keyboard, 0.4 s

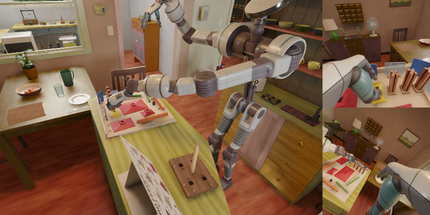R -67 295 1574, 0 100 -1, -88 0 -47, 119, tips 21 -14 152, 30 130 154, 6 130 155. L -316 743 1083, -26 89 37, 81 0 58, 18, tips 21 -31 153, 23 -85 155, 9 -55 93. Base. Camera 822, 1 56 83, 100 -2 0

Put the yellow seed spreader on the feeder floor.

L> f5 x1
